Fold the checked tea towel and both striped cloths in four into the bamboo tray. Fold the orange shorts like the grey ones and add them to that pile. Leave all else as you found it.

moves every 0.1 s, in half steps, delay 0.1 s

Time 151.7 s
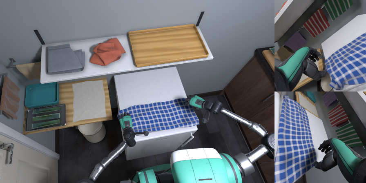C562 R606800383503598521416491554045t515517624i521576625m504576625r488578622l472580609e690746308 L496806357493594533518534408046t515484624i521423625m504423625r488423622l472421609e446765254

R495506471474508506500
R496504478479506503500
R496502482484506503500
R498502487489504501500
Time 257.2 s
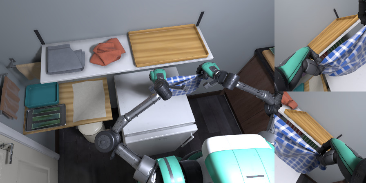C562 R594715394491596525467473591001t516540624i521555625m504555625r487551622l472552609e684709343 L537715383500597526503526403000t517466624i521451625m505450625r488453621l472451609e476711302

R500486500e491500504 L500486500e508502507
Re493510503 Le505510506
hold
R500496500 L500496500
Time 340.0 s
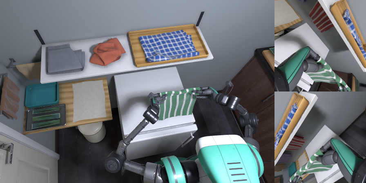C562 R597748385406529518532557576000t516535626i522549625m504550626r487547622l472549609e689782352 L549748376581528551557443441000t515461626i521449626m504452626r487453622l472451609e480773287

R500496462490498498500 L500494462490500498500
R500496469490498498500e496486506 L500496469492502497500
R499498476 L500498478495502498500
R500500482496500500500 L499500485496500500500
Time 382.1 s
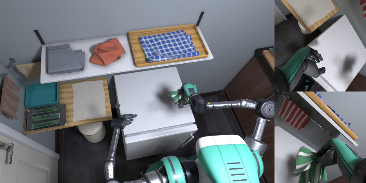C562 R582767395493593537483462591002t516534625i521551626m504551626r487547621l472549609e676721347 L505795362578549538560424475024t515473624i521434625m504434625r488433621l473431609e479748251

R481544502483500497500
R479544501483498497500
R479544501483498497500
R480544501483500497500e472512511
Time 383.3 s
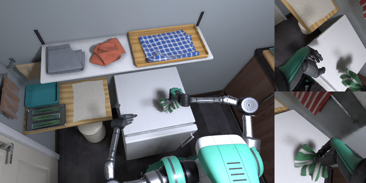C562 R570794395500600502481498598002t516534625i521551626m504551625r487547621l472549609e660733356 L505795362578549538560424475024t515473624i521434625m504434625r488433621l473431609e480748251

R496508500
hold
hold
hold
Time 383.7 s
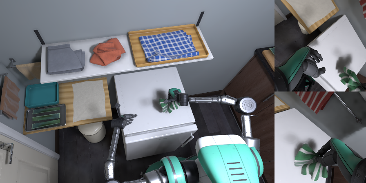C562 R569796395500600500481500598002t516534625i521551626m504551625r487547621l472549609e658735357 L505795362578549538560424475024t515473624i521434625m504434625r488433621l473431609e480748251

hold
hold
hold
hold
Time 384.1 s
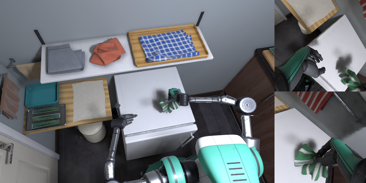C562 R569796395500600500481500598002t516534625i521551626m504551625r487547621l472549609e658735357 L505795362578549538560424475024t515473624i521434625m504434625r488433621l473431609e480748251

hold
hold
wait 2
R499498503503500501500
R499498507504500500500
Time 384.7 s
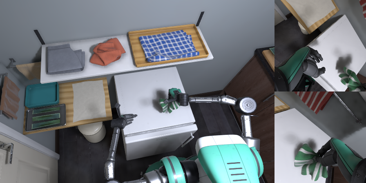C562 R569796395500600500481500598002t516534625i521551626m504551625r487547621l472549609e658735357 L505795362578549538560424475024t515473624i521434625m504434625r488433621l473431609e479748251

R496500511507500501500
R496500515510500502500e496494497
R496500520512500503500e498492496
R496500524515500504500
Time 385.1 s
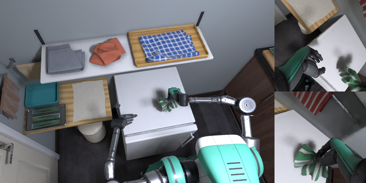C562 R569796398499600505481495598002t516534625i521551626m504551625r487547621l472549609e658734356 L505795362578549538560424475024t515473624i521434625m504434625r488433621l473431609e480748251

R494500525517500503500
R494502525517500503500
R492500526518500505500
R493502528518500505500
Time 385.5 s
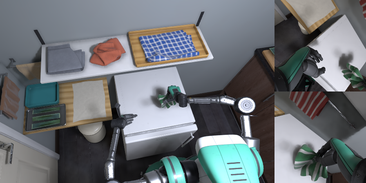C562 R567796403497599516481483597002t516534625i521551626m504551625r487547621l472549609e657734356 L505795362578549538560424475024t515473624i521434625m504434625r488433621l473431609e480748251

R495502531515500504500
R494504534512500503500
R493506537512502503500
R494508534512502503500e486508502
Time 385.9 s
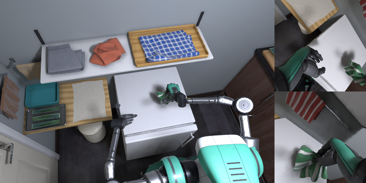C562 R566796410495596527482472594002t516534625i521551626m504551625r487547621l472549609e655736357 L505795362578549538560424475024t515473624i521434625m504434625r488433621l473431609e480748251

R495510527514500502500e487506502
R497512517512500503500e492506502
R499520507510500502500
R500524500507500501500
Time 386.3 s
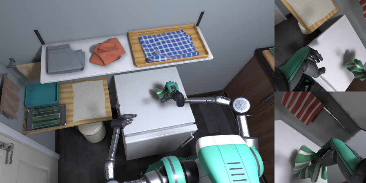C562 R565799416493593536483464592002t516534625i521551626m504551625r487547621l472549609e653738358 L505795362578549538560424475024t515473624i521434625m504434625r488433621l473431609e479748251

R502528495505500502500e502522508
R503526492505500502500e510536511
R503522488
R505514487
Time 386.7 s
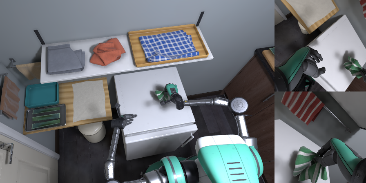C562 R565804416492591540483460590002t516534625i521551626m504551625r487547621l472549609e653743359 L505795362578549538560424476024t515473624i521434625m504434625r488433621l473431609e480748251

R506514480502500499500
R504510476
R505510473
R506508471501500502500
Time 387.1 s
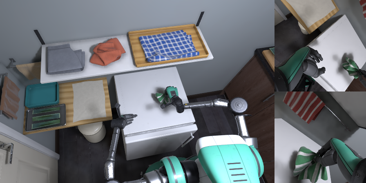C562 R566807411492591541483458589002t516534625i521551626m504551625r487547621l472549609e654745360 L505795362578549538560424475024t515473624i521434625m504434625r488433621l473431609e479748251

R507506468
R508506465502500499500e502494499
R506508466502500499500e499492498
R507508468
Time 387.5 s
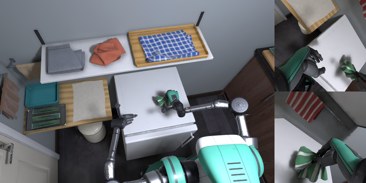C562 R567809406492590542483457589002t516534625i521551626m504551625r487547621l472549609e655744360 L505795362578549538560424475024t515473624i521434625m504434625r488433621l473431609e479748251

R506506471
R506512471502500499500
R505512473503500501500
R506514475503500501500
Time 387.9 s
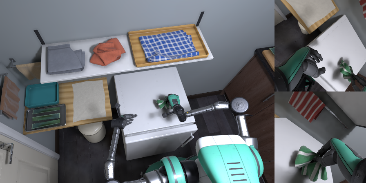C562 R568811399492590543483456588002t516534625i521551626m504551625r487547621l472549609e655744360 L505795362578549538560424475024t515473624i521434625m504434625r488433621l473431609e479748251

R505514478503500501500
R504516476e491502500
R504516476503500501500
R505516478504500500500
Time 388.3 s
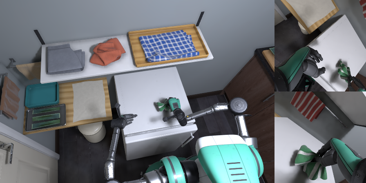C562 R569814394491589545484455588002t516534625i521551626m504551625r487547621l472549609e655746360 L505795362578549538560424475024t515473624i521434625m504434625r488433621l473431609e479748251

R504518476
R503518479503500501500e495526504
R504518480503500501500e503528505
R504518480503500501500e500530504
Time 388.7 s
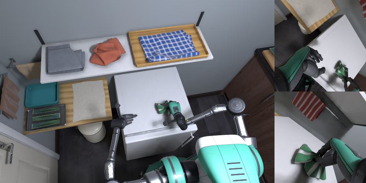C562 R570818390491588547484452586002t516534625i521551626m504551625r487547621l472549609e653748360 L505795362578549538560424475024t515473624i521434625m504434625r488433621l473431609e479748251

R504516480504500500500e500528504
R503518479e500530504
R504518480503500501500e499530503
R505516482504500500500e501526502
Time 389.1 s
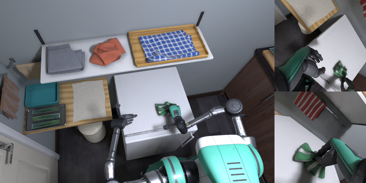C562 R571822385491587549484450585002t516534625i521551626m504551626r487547621l472549609e653755361 L505795362578549538560424476024t515473624i521434625m504434625r488433621l473431609e480748251

R505516482504500500500
R504516480503500501500
R504518480504500503500
R503518483505500502500e496526502
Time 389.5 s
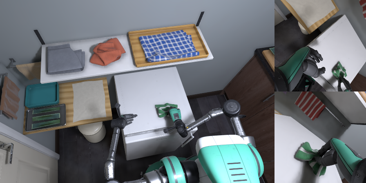C562 R572825382490585551484448584002t516534625i521551626m504551626r487547621l472549609e653759362 L505795362578549538560424475024t515473624i521434625m504434625r488433621l473431609e479748251

R504516485e500532500
R504516485503500501500e500530500
R503510488503500501500e499522498
R503512488502500499500e497516499
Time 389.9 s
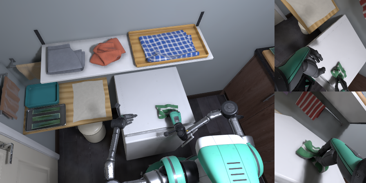C562 R572828378490584554485445582002t516534625i521551626m504551626r487547621l472549609e652765362 L505795362578549538560424475024t515473624i521434625m504434625r488433621l473431609e479748251

R503508492503500501500e497512499
R502508495e502516499
Re502512499
hold
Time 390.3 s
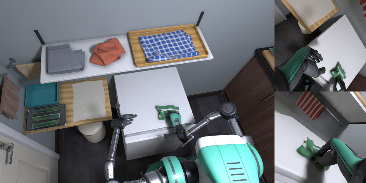C562 R573830376489583555485444582002t516534625i521551626m504551626r487547621l472549609e652768361 L505795362578549538560424475024t515473624i521434625m504434625r488433621l473431609e480748251

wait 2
Rt500511497i500494498m500498499r500502500l500502500
Rt499502498i500505500m499507500r499511501l498510501
Rt499491499i500516501m500516500r499523502l499523501
Rt499487499i500518500m500519500r499522500l501522500
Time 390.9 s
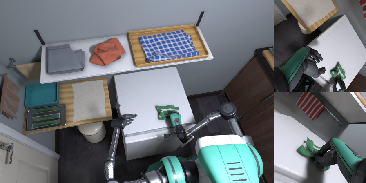C562 R573830376489583555485444582003t516535625i521551626m504553626r487550622l472552610e652768361 L505795362578549538560424475024t515473624i521434625m504434625r488433621l473431609e480748251

Ri500518499m500515500r501514499
Ri500510498r501506499l502506499
Ri500504499
hold
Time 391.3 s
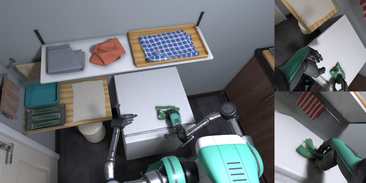C562 R573830376489583555485444582034t515523624i521571626m504572626r487572622l472573610e652768361 L505795362578549538560424475024t515473624i521434625m504434625r488433621l473431609e480748251

hold
Rm500499500
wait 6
R501498497
R502494495499500498500
R501490493497500499500
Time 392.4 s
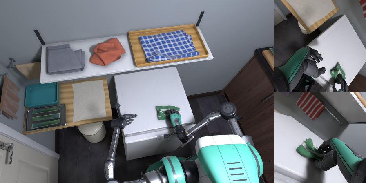C562 R573830376489583555485444582035t515522624i521572625m504572625r487573622l473574610e652768361 L505795362578549538560424475024t515473624i521434625m504434625r488433621l473431609e480748251

R503488492497500499500
R503484492495500498500
R503480492495500498500
R503478492495500498500
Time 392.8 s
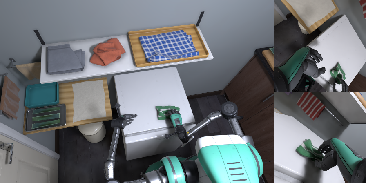C562 R573828374490585552484447583035t515522624i521572625m504572625r487573622l473574610e653767362 L505795362578549538560424475024t515473624i521434625m504434625r488433621l473431609e480748251

R504478494495500498500
R504474498492500497500
R506472504488500497500
R512468507486500498500e531474500
